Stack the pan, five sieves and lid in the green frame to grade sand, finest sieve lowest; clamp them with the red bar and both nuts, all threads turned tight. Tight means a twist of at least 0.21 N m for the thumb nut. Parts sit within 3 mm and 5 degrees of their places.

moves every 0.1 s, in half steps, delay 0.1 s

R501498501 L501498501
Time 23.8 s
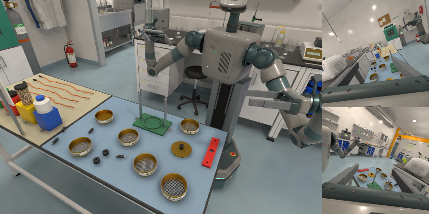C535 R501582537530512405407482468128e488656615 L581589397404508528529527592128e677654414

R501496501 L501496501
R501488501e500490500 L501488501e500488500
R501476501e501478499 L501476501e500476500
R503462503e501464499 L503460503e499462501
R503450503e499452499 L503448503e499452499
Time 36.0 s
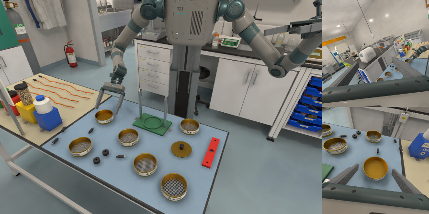C535 R419667474473567431407500536128e420611603 L613539433407508463466527590128e677604506

R487530468
R491520481
hold
R499502499
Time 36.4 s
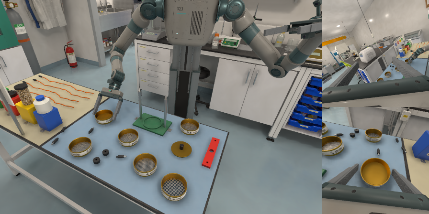C535 R417673468473567431407500536128e420614597 L613539434407508463466527590128e677604507

hold
R500498500500500500460
R499498501500500500460
R499498501500500500460
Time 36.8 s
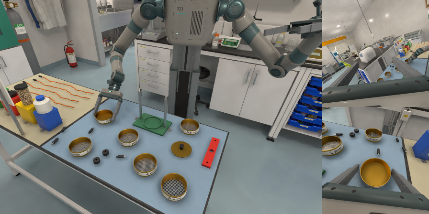C535 R417674468473567431407500536107e420615597 L613539434407508463466527590128e677604507

R500498503500500500490
R500498503500500500490
R500498503500500500490
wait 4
R501476501
R505454506e490492504
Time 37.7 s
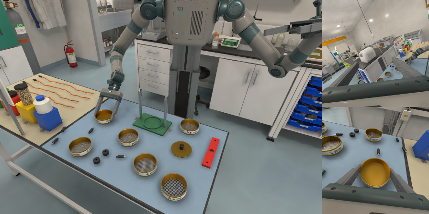C535 R417674468474567431407500536104e420614597 L613539434407508463466527590128e677604507

R522436515e494490511
R544436527
R576446544
R601460557
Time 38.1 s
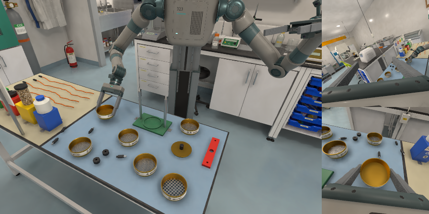C535 R421664470474567431407500536104e419613599 L613539434407508463466527590128e677604506

R616476564e577532551
R623486566
R626494563
R629498558499502501500
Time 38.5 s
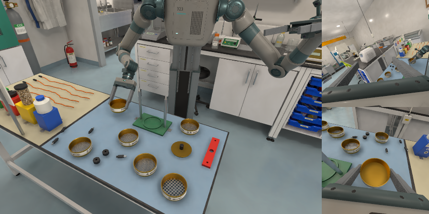C535 R440660481473567431407500536104e429617607 L613539434407508463466527590128e677604506

R631500548500506500500e637548537
R633498535500508500500e653552525
R637496518499508499500e658550509
R638496506e655542494
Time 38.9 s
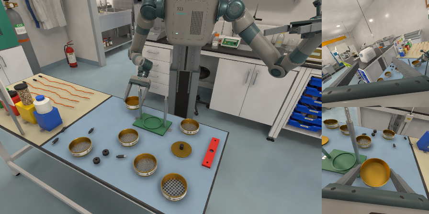C535 R462661488471567432408499539104e450624614 L613539434407508463466527590128e677604506

R638496485
R632494466
R618496443
R602498428
